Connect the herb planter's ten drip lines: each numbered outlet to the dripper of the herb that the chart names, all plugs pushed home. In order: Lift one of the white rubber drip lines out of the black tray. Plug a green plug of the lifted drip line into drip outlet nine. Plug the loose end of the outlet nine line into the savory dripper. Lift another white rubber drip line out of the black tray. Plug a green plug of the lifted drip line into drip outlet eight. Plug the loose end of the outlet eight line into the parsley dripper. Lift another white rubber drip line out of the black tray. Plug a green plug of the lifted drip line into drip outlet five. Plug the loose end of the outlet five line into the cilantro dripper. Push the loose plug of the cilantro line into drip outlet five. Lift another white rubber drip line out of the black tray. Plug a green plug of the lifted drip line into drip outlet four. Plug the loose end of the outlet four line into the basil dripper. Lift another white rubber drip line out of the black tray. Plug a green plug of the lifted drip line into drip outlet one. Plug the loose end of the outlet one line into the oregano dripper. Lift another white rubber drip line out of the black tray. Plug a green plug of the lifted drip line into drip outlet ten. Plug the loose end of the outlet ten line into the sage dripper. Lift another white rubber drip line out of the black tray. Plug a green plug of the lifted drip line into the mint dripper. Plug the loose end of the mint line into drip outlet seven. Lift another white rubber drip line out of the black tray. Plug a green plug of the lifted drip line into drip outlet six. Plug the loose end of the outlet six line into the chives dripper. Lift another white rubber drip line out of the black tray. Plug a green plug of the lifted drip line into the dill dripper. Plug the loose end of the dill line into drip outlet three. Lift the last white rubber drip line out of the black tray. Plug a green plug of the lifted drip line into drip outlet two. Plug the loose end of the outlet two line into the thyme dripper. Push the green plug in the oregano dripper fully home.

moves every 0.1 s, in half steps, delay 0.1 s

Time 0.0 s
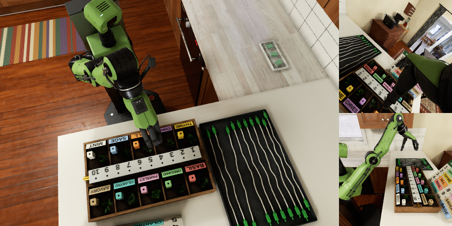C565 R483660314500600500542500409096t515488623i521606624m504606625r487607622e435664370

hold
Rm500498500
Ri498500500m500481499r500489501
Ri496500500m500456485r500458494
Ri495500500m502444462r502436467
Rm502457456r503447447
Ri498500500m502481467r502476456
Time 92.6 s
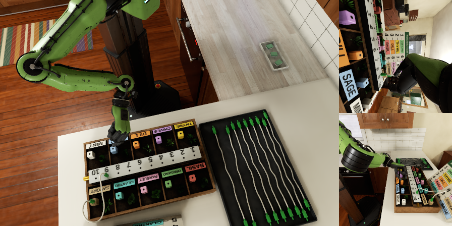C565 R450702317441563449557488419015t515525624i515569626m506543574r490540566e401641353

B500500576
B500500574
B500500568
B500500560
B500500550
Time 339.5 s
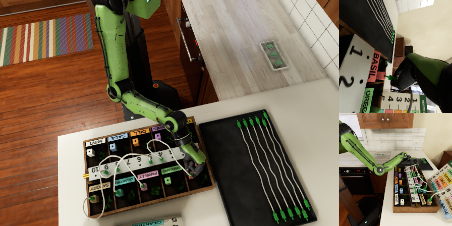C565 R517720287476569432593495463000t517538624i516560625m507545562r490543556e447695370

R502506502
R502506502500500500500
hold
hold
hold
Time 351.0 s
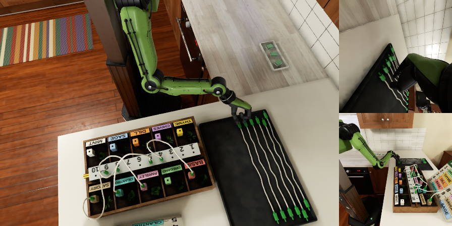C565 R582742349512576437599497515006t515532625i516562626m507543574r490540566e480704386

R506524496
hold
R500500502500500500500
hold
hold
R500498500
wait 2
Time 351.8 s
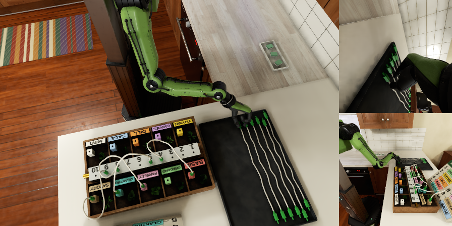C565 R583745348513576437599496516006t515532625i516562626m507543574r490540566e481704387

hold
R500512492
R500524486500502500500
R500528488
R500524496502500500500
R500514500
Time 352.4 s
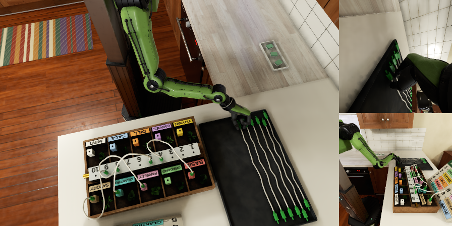C565 R582749346512577437599496515006t515532625i516562626m507543574r490540566e482704387

R498506500500500500500
Rt502500500
hold
Rt502505500i500495500
R498502500t502506500
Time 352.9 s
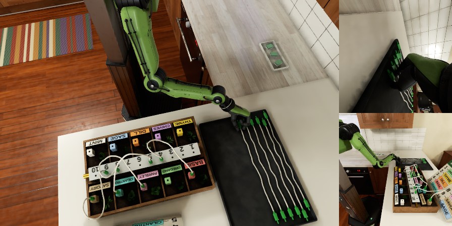C565 R582750346513577437599496515005t513532625i515561626m507543574r490540566e482704387

R498500500i501494500
Rt501506500i501493500
Rt501505500i501494500
Rt501502499i501497499
Rt501508497i501490497
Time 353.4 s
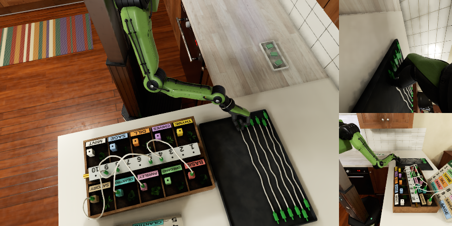C565 R582750346513577437599496515000t514538625i516556627m507543574r490540566e482704387

Rt502513496i502486495m500500497r500500497
Rt502515496i503484495
R500498500m500500497r500500497
R502480502m500500497r500500497
R500464506498500500500m500500497
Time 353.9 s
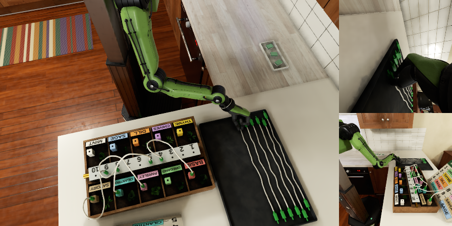C565 R582748346512577437599496515000t516539625i518554627m507543570r490540562e482704387

R485460524500500500500t500511496i500488496m500500497r500500497
R463470545504498500500t500509497i500491497m500500497r500501497
R451480559504496500500i500491497r500501498
R447488563506494502500t501510497i501490497m500501498r500501499
R449494563506494502500t501512497i501490497
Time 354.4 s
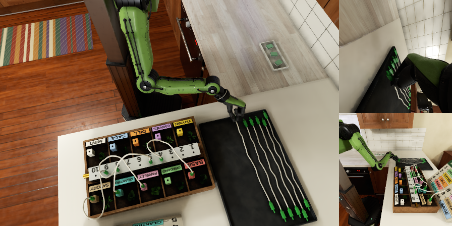C565 R573741358514578439598496517000t515537625i517553626m507544566r490541558e471706388

R449498563506494502500t501513496i501489496m500501498r500501499
R449502563508494504500t501515496i502488496r500501498
R447504563508494504500t502515495i503486495m500500498
R447506563508494504500t502515495i503485495
R447508565508494504500
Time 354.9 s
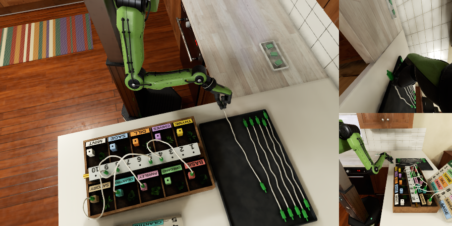C565 R560742375515582445597497523000t515539625i518554627m507544564r490543557e457708394

R449512563508492502500i501484494m500501499r500501499
R449516563508492502500
R449524561508492502500
R451530559508492500500
R453538555508492500500
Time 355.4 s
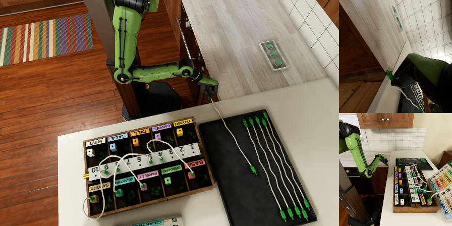C565 R547747391518586453595496530000t514539625i516554626m507545563r490543556e443708404

R457542551506494500500
R465538543506494500500
R473528535504496498500
R484516520
hold
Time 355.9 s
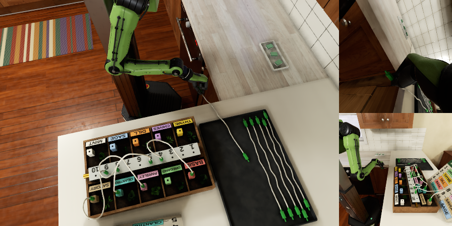C565 R539755401521588457594494533000t514539625i516554626m507545563r490544556e434707414

R498502502
hold
hold
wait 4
R500500502t501512496i502487496m500499501r500499501
Rt501502498i501498498m500499505r500498504
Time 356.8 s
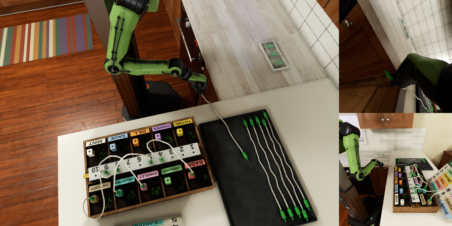C565 R539755401521588457594494534000t514539625i516554626m507545563r490543556e434707415

Rt501491499i499510499m500497508r500497509
Rt501487499i499514499m500499507r500499507
Rt501486500i499515499m500500503r500499506
Rt500492500i499508500m500500502
Ri500502500m500500502r500499502
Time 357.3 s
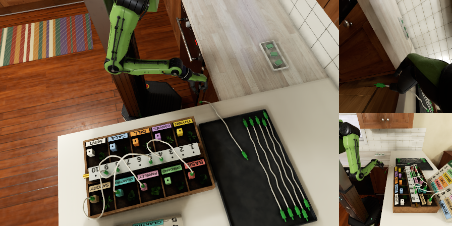C565 R539755401521588457594494534016t515525624i515569625m507543571r490540565e434707415

hold
Ri500499500m500500502
Rt500501500m499500502
R506506500502502506500
R514518498504508514500
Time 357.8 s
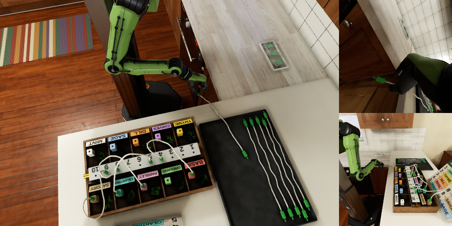C565 R539755401519588458594495533016t515525624i515569625m506543574r490540566e435707415

R522526496508512522500
R526528495511516528500
R526524497511516528500
R524518501511514526500
R518510504508510522500
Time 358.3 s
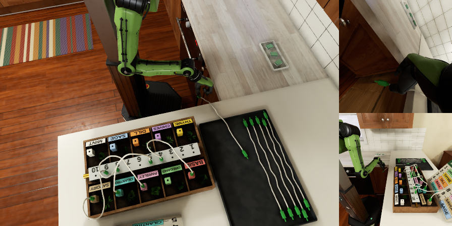C565 R544762401494593465597514521015t515526624i515569625m506543574r490540566e452712416

R514504506506508518500
R508502504504506512500
hold
R500500500
hold
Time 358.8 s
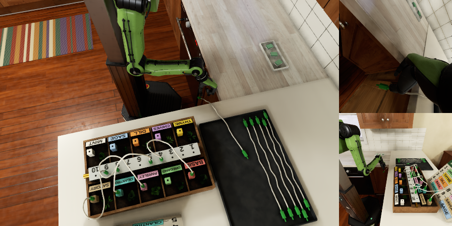C565 R546763401484594469596522518015t515526624i515569625m506543574r490540566e459713416

hold
hold
hold
hold
R486506502502504504500
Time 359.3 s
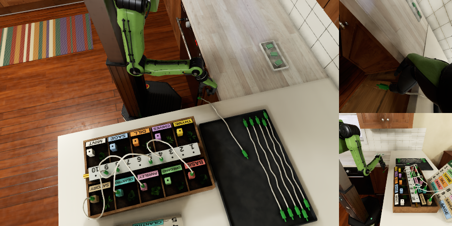C565 R546763401484594469596522518015t515526624i515569625m506543574r490540566e458713416

R474514503504506508500
R472522501502506508500
R480524496500504506500
R488524494
R494522494
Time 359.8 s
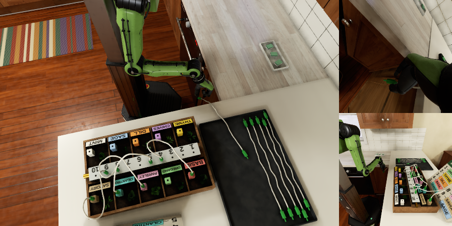C565 R540768401478593471595527514015t515526624i515569625m506543574r490540566e456713416

R496514496
hold
hold
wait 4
Rt500504500i500496500
R502500498
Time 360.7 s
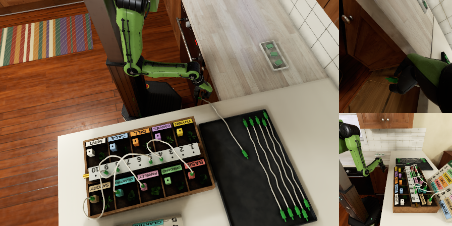C565 R539770401478593471595527514014t515526624i515568625m506543574r490540566e455713416

Rt500504500i500496500
Rt500504500i500495500
hold
Rt500503500i500495500
Rt499504500i500495500
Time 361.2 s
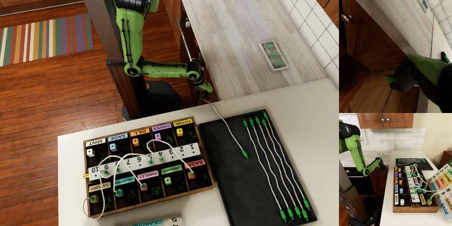C565 R540770400478593471595527514005t516532624i516562626m506543574r490540566e456713416

Ri500495500
Rt500504500i501495500
R500496500t501503499i501496499
R504472500t501509497i501490496m500500498r500501498
R506444500498500500500t502516494i503484493m501500497r500500497
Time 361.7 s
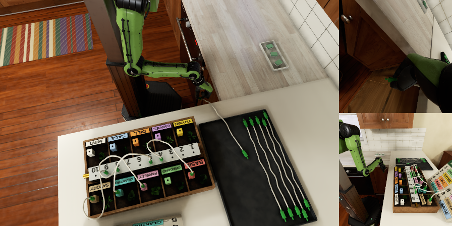C565 R540768400478593471595527514002t515534624i516558626m506543574r490540566e456713415

R508418500t502518493i503483493
R506404498498502500500t502519493i503483493m500500497r500500497
R508398496496500492500m500500497r500500497
R512400494494498482500m500500497
R520418494493496472500t502518494m500500497r500500497
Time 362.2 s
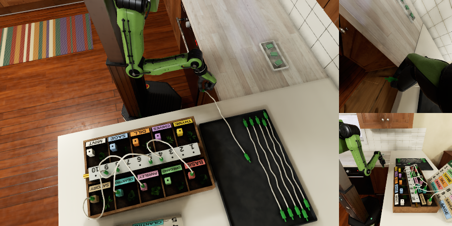C565 R543743400484593467597521513000t515535624i516557625m506543569r490540561e458713412

R528438493493496466500
R532454493493494464500m500500497r500501497
R534458495493494464500
R532458497495492464500m500500497r500501498
R528454501495492462500
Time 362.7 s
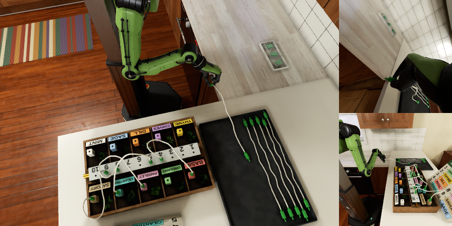C565 R552729398516591462598491518000t515535624i516557625m507544565r490541557e453712409

R526452505495490462500
R524448507497490462500m500501498r500501499
R524444509497490464500
R522442513497490464500
R522440515497490464500
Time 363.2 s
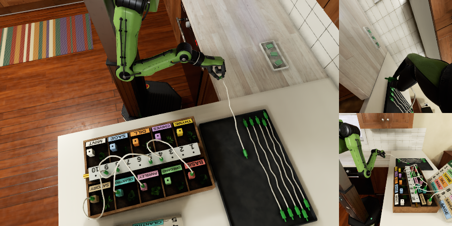C565 R560715400548579462588460527001t515535624i516557625m507545563r490542556e447710407

R518438516499490462500
R516434518499490462500
R516432520499492462500
R516432520499492462500
R514430518497492462500
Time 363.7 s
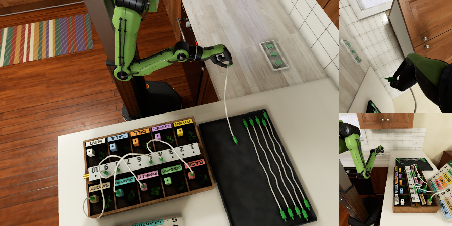C565 R565697405574557466567434534001t515535624i516557625m507545563r490542556e445710408

R510428518497494462500
R508428516499496462500
R506428514499496462500
R502428514499496462500
R498428512499498462500
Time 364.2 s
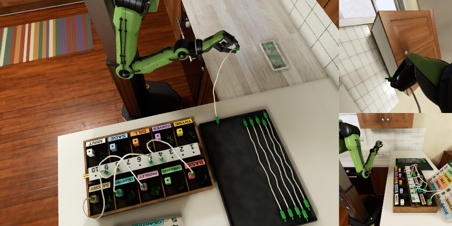C565 R568676409591528468539416538001t516535624i516557625m507545563r490542556e447711411

R492428512499498462500
R482434512499498462500
R472448511499498464500
R456492511
R442538511498498496500
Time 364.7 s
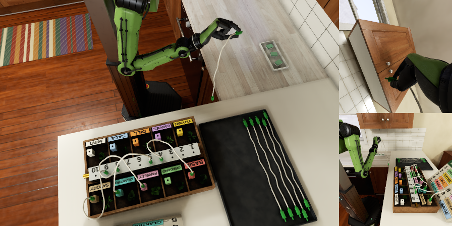C565 R562662412595500470512409539001t516535624i516557625m507545563r490542556e445711416

R440572509498498512500
R446586507499496524500
R452588507499496530500
R454582505501496530500
R456570505501498526500
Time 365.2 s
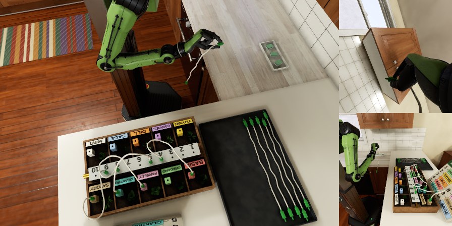C565 R548684414594518472528413540001t516535624i516557625m507545563r490542556e423701416

R462552505501498522500
R478530504
Re492494496
R502500500500500502500e500496498
hold
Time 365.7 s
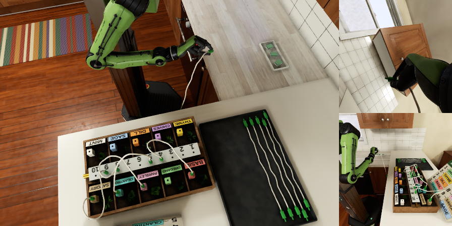C565 R543691415592527473537416540001t516535624i516557625m507545563r490542556e416697415

R500500500
hold
hold
hold
hold
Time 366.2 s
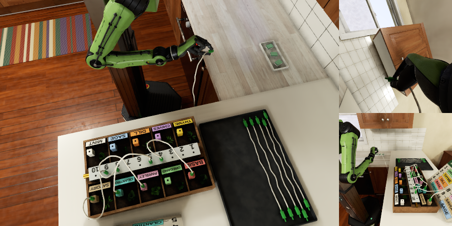C565 R543691415592528473537416540001t516535624i516557625m507545563r490542556e416697415

hold
hold
hold
hold
hold
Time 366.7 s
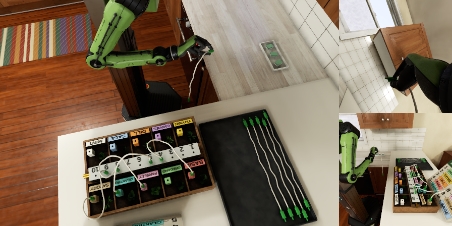C565 R543691415592528473537416540001t516535624i516557625m507545563r490542556e416697415

hold
hold
hold
hold
hold
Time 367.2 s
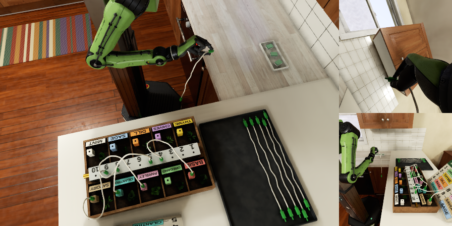C565 R543691415592528473537416540001t516535624i516557625m507545563r490542556e416697415

hold
hold
hold
hold
hold
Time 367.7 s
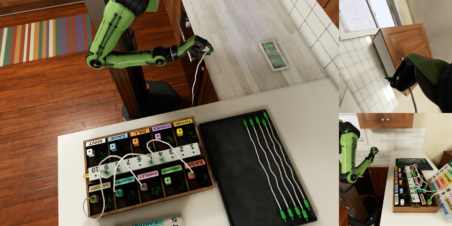C565 R543691415592528473537416540001t516535624i516557625m507545563r490542556e416697415

hold
hold
hold
hold
hold
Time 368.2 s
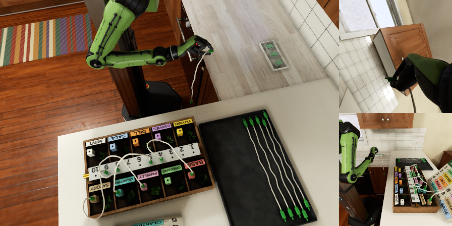C565 R543691415592528473537416540001t516535624i516557625m507545563r490542556e416697415

hold
hold
hold
hold
hold
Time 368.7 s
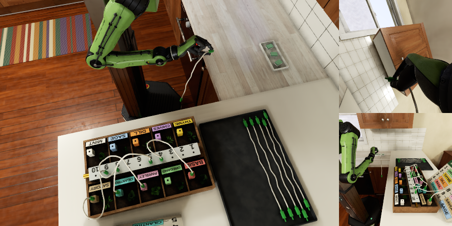C565 R543691415592528473537416540001t516535624i516557625m507545563r490542556e416697415

hold
hold
hold
hold
hold
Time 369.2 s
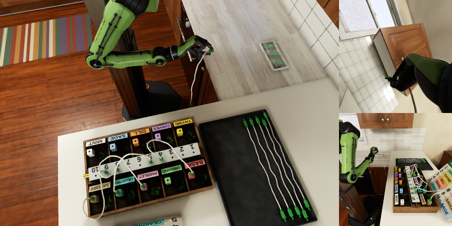C565 R543691415592528473537416540001t516535624i516557625m507545563r490542556e416697415

hold
hold
hold
hold
hold
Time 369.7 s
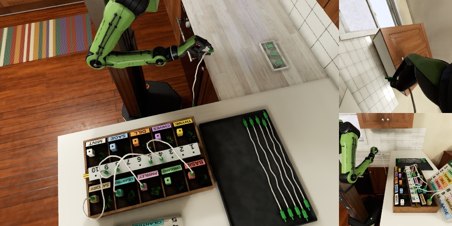C565 R543691415592528473537416540001t516535624i516557625m507545563r490542556e416697415

hold
hold
hold
hold
hold
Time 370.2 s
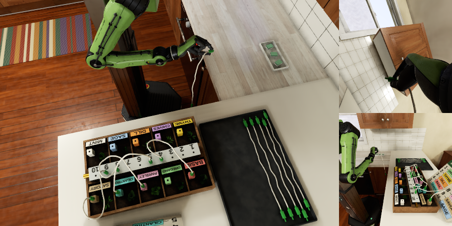C565 R543691415592528473537416540001t516535624i516557625m507545563r490542556e416697415

hold
hold
hold
hold
hold
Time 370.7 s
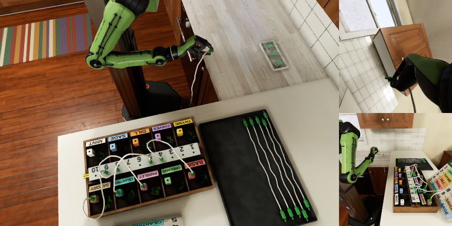C565 R543691415592528473537416540001t516535624i516557625m507545563r490542556e416697415

hold
hold
hold
hold
hold
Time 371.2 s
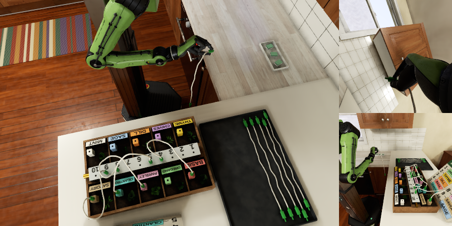C565 R543691415592528473537416540001t516535624i516557625m507545563r490542556e416697415

hold
hold
hold
hold
hold
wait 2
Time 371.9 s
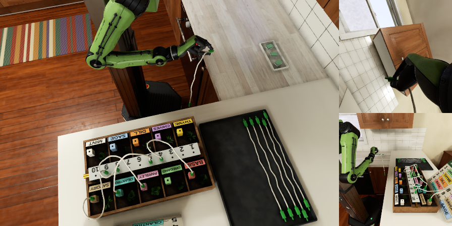C565 R543691415592528473537416540001t516535624i516557625m507545563r490542556e416697415

hold
hold
hold
hold
hold
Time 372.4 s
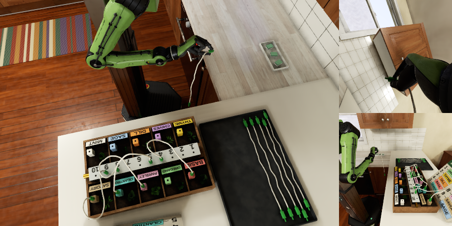C565 R543691415592528473537416540001t516535624i516557625m507545563r490542556e416697415

hold
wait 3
B500500497
B500500486
B500500468
R498500500 B500500451
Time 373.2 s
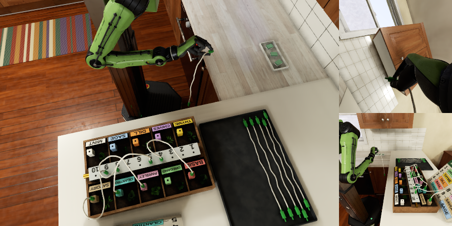C565 R541691413592528471538416539001t516535624i516557625m507545563r490542556e414697417

B500500439
B500500433
B500500433
B500500438
B500500448
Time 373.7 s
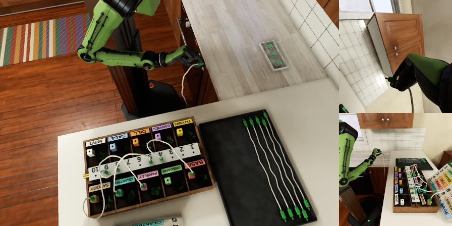C565 R526691395583528451546416530001t516535624i516557625m507545563r490542556e403697428

B500500462
Rt501519493i503484494r500501500 B500500480
hold
R502500500
hold
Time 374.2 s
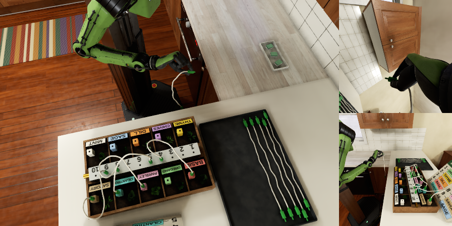C565 R519691389578528443548416525001t516535624i516558625m507545563r490543556e401697432

hold
hold
hold
hold
hold
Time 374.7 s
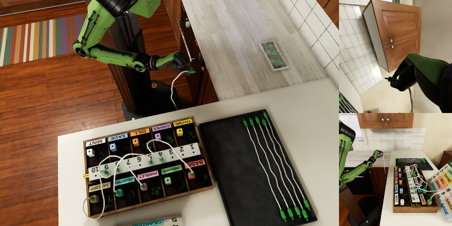C565 R519691389578528444548416525001t516535624i517558625m507545563r490543556e401697432

hold
hold
hold
hold
hold
